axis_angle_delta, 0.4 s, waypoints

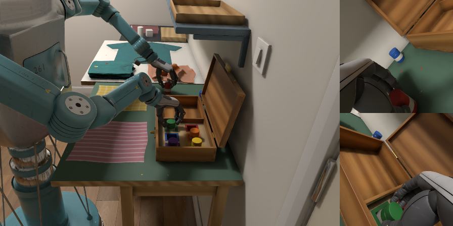R 518 122 50, 12 7 -99, 80 58 14, 32, tips 15 24 124, 22 71 125, 4 71 125. L 450 472 40, 17 -1 -98, -98 7 -17, 27, tips 16 -27 124, 21 -68 125, 4 -70 125. Base. Camera 618 -725 583, -11 86 -50, 99 15 5

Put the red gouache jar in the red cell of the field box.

right position: -0.1 -2.3 4.3; rotation: -0.14 0.08 0.99 2.5; gripper: 3.8; thumb: 0.0 -0.5 0.0; index: 0.0 0.2 0.0; middle: 0.0 0.3 0.0
left position: 0.1 0.0 3.3; gripper: 1.1; thumb: 0.1 -1.7 -0.5; index: -0.1 1.2 -0.3; middle: 0.0 0.7 -0.2
base: 0.0 0.0 0.0
